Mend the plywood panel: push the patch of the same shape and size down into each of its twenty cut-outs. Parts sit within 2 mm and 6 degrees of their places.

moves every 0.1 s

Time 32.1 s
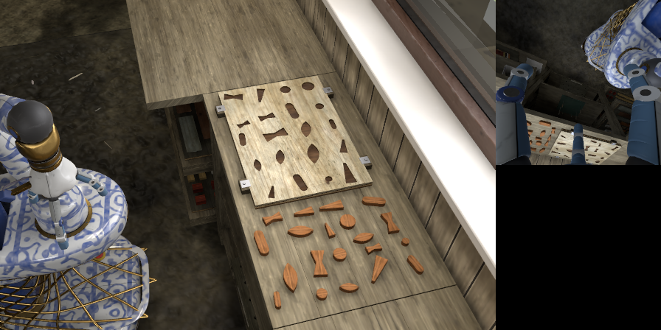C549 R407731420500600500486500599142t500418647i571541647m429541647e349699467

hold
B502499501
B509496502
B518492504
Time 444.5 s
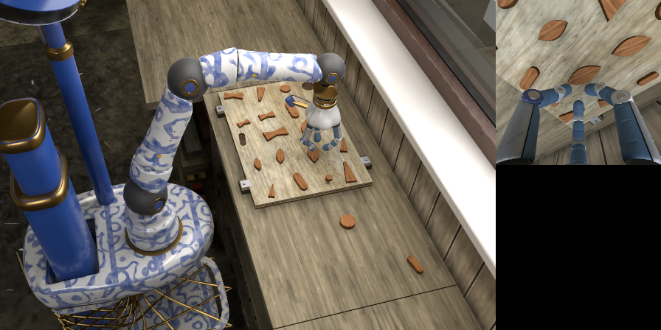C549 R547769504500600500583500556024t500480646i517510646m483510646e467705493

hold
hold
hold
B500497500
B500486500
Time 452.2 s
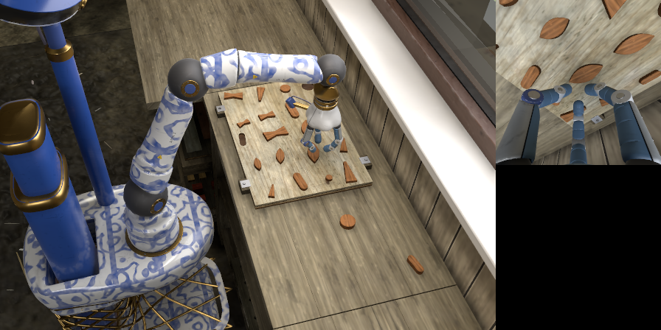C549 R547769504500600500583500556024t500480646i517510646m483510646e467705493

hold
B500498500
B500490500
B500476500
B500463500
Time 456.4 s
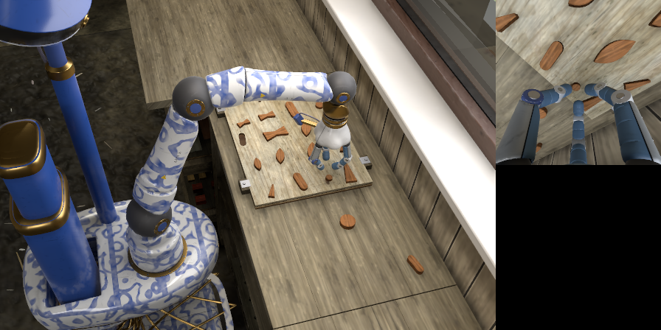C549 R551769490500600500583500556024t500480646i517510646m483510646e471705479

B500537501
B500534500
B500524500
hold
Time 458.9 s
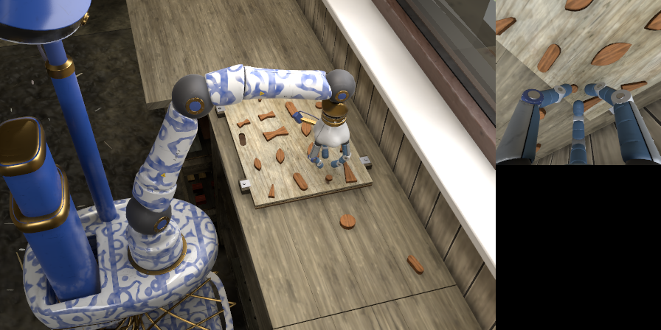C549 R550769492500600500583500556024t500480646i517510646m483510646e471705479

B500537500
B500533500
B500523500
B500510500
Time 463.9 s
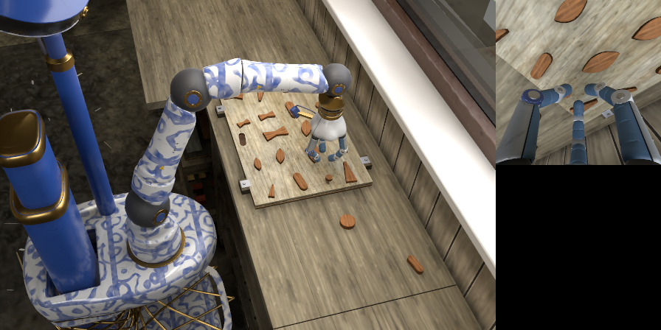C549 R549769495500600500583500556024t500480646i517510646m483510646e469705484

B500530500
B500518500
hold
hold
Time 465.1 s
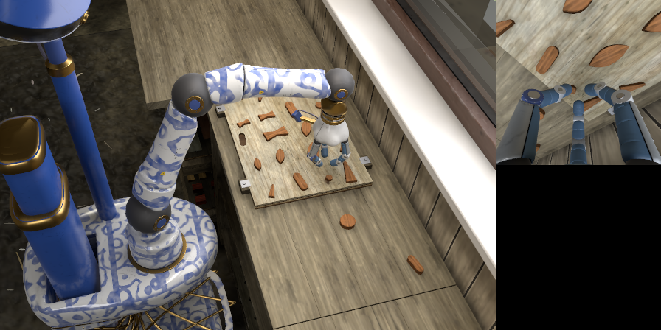C549 R551769489500600500583500556024t500480646i517510646m483510646e470705480

B500477500
hold
hold
hold
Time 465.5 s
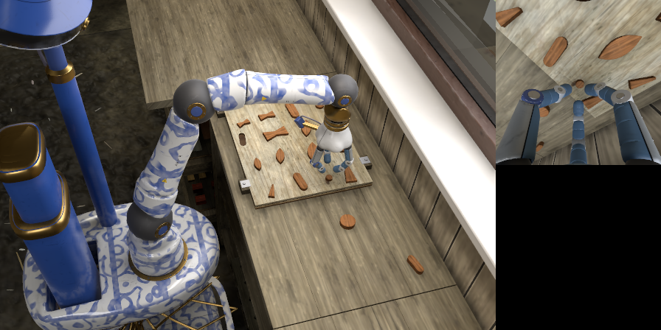C549 R552769486500600500583500556024t500480646i517510646m483510646e472705474

hold
hold
hold
B500502500
B500511500
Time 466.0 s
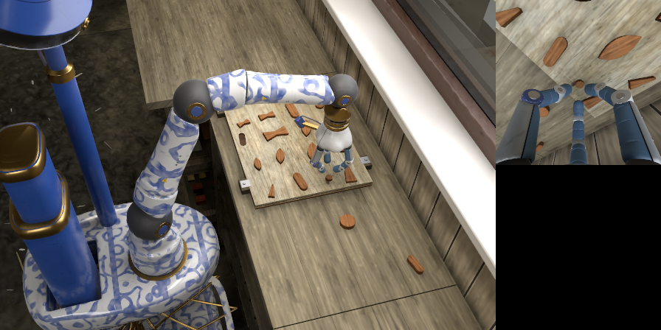C549 R552769486500600500583500556024t500480646i517510646m483510646e472705475

B500524500
B500534500
B500537499
B500533499
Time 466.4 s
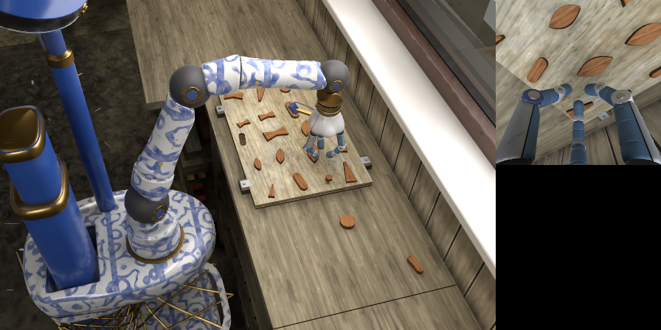C549 R549769498500600500583500556024t500480646i517510646m483510646e469705487

B500523500
hold
hold
B500500500
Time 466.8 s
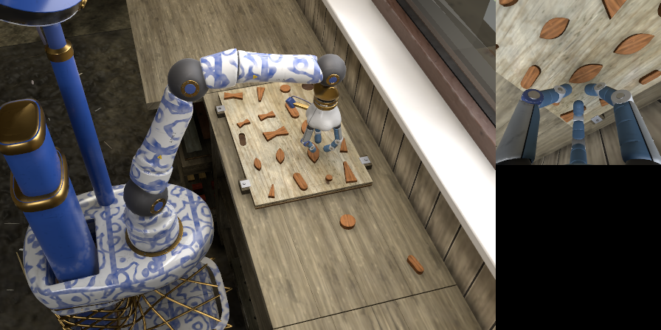C549 R547769503500600500583500556024t500480646i517510646m483510646e467705493

B500496500
B500484500
B500468500
B500460500
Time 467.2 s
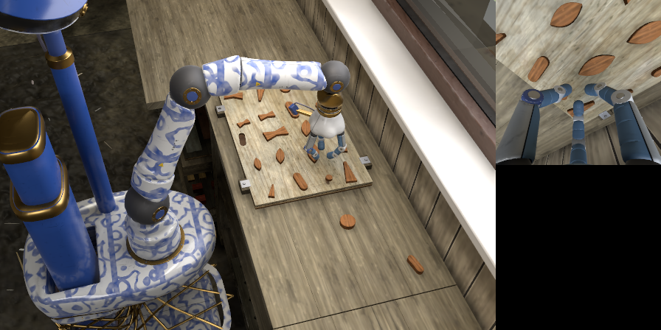C549 R549769495500600500583500556024t500480646i517510646m483510646e469705486

B500461501
B500471501
B500486500
hold
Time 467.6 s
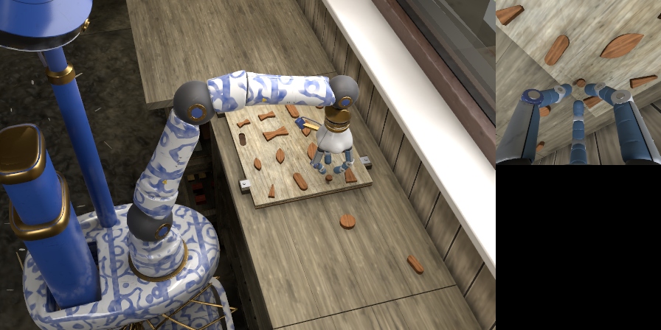C549 R552769485500600500583500556024t500480646i517510646m483510646e472705474

hold
hold
hold
hold
B500503500
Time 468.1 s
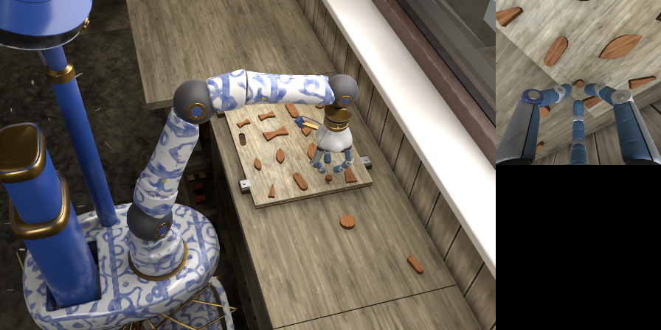C549 R552769485500600500583500556024t500480646i517510646m483510646e472705474

B500512500
B500525500
B500535500
B500537501
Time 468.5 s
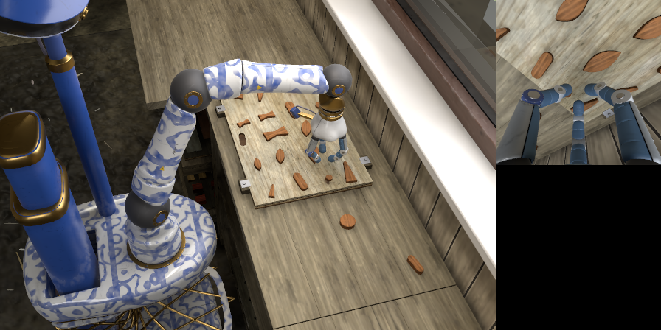C549 R549769497500600500583500556024t500480646i517510646m483510646e470705484

B500532501
B500520500
hold
hold
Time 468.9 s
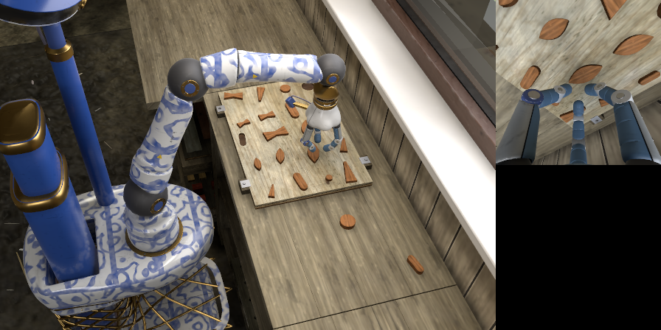C549 R547769504500600500583500556024t500480646i517510646m483510646e467705493

hold
hold
hold
hold
B500493500
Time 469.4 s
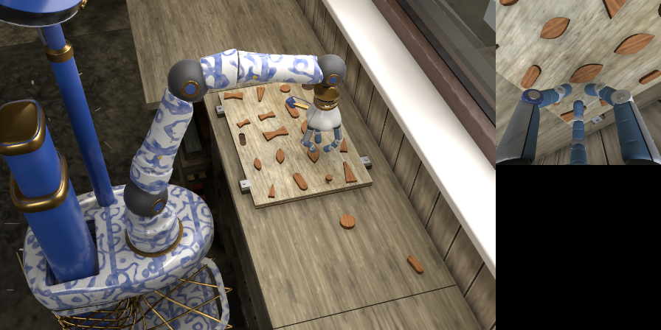C549 R547769503500600500583500556024t500480646i517510646m483510646e467705492

B500480500
B500466499
B500460499
B500464499
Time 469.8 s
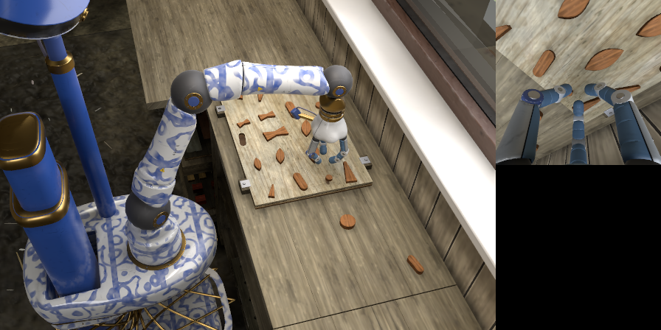C549 R551769491500600500583500556024t500480646i517510646m483510646e470705480

B500476500
B500490500
hold
hold
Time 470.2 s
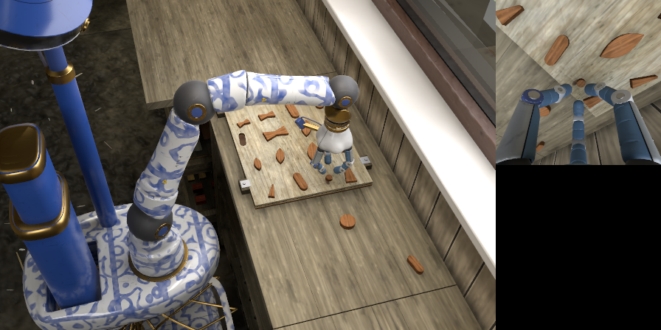C549 R552769485500600500583500556024t500480646i517510646m483510646e472705474

hold
hold
B500502500
B500510500
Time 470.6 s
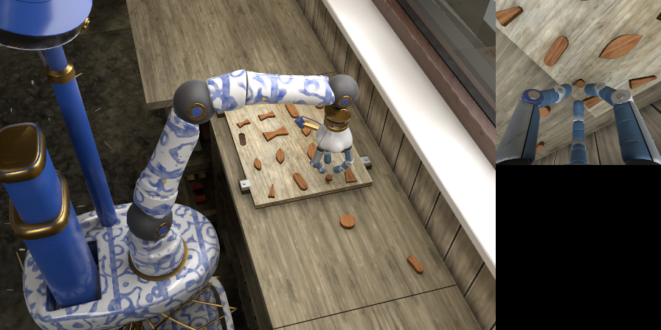C549 R552769485500600500583500556024t500480646i517510646m483510646e472705474

B500522500
B500533500
B500537500
B500534500
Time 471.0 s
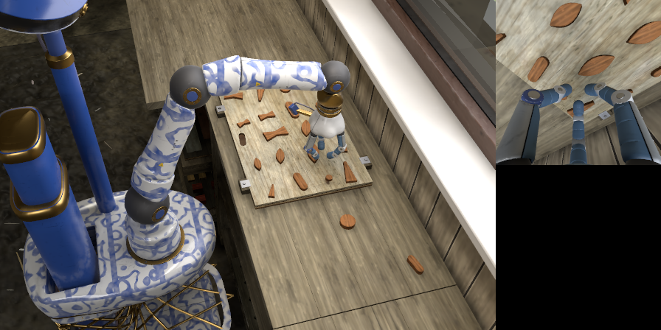C549 R548769499500600500583500556024t500480646i517510646m483510646e469705486

B500525500
B500512500
hold
hold
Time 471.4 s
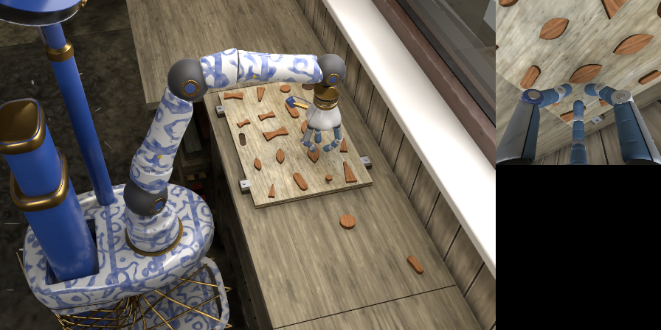C549 R547769504500600500583500556024t500480646i517510646m483510646e467705493

hold
hold
hold
B500497500
B500486500
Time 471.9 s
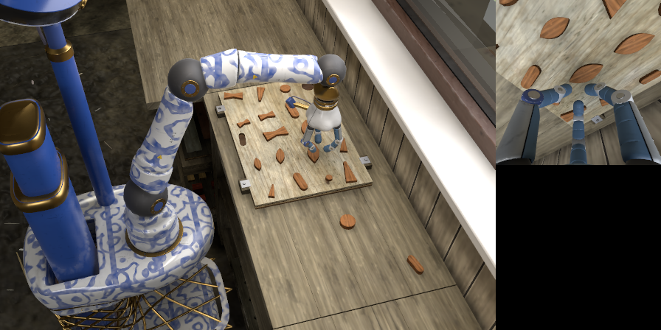C549 R547769503500600500583500556024t500480646i517510646m483510646e467705492

B500471500
B500462501
B500462501
B500470501
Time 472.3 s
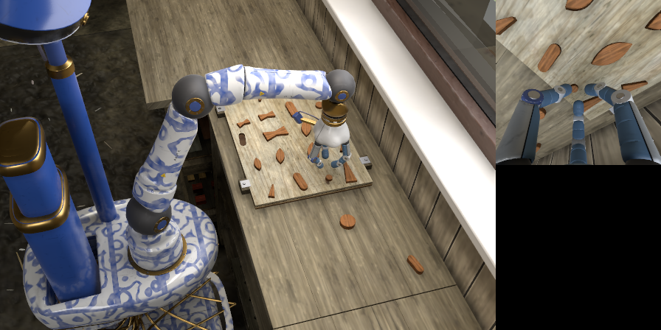C549 R551769490500600500583500556024t500480646i517510646m483510646e471705479

B500484500
hold
hold
hold
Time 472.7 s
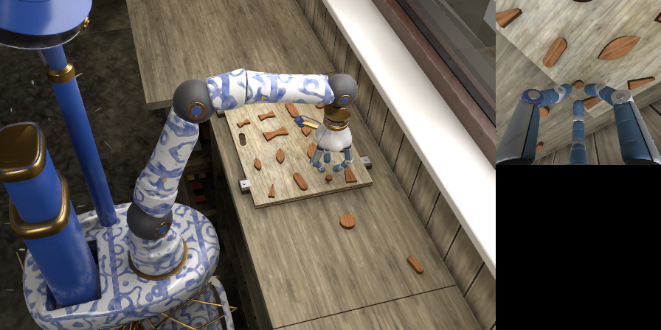C549 R552769486500600500583500556024t500480646i517510646m483510646e472705475

hold
hold
B500502500
B500511500
B500524500
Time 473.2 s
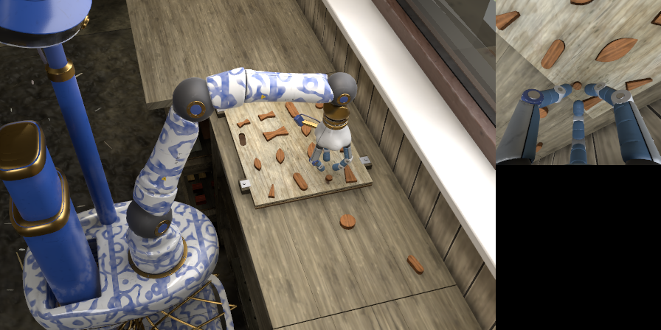C549 R552769487500600500583500556024t500480646i517510646m483510646e471705477

B500534500
B500537500
B500533499
B500523499
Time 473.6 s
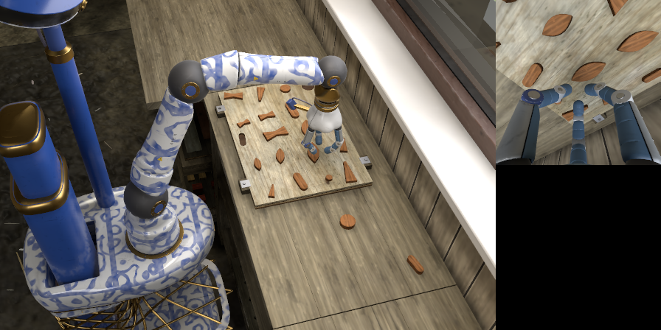C549 R547769503500600500583500556024t500480646i517510646m483510646e468705491

hold
hold
B500500500
B500496500
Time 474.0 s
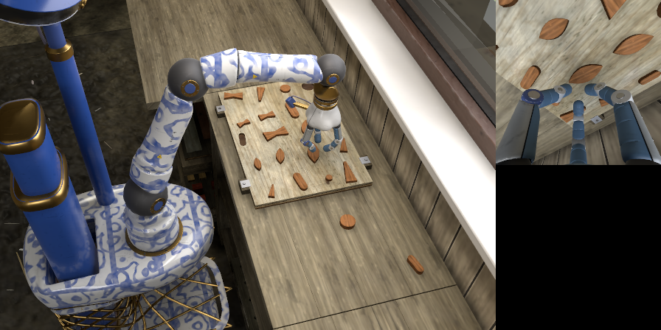C549 R547769504500600500583500556024t500480646i517510646m483510646e467705493

B500484500
B500469500
B500460500
B500461501
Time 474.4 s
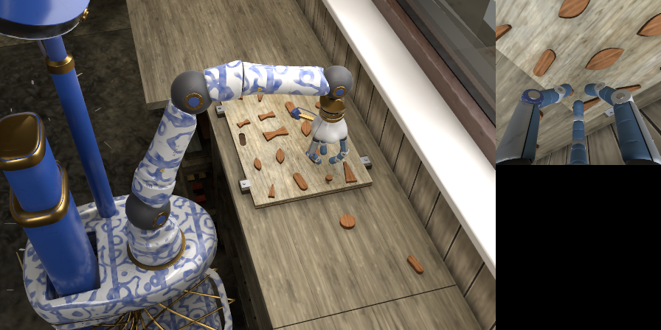C549 R550769493500600500583500556024t500480646i517510646m483510646e470705482

B500470501
B500485500
hold
hold
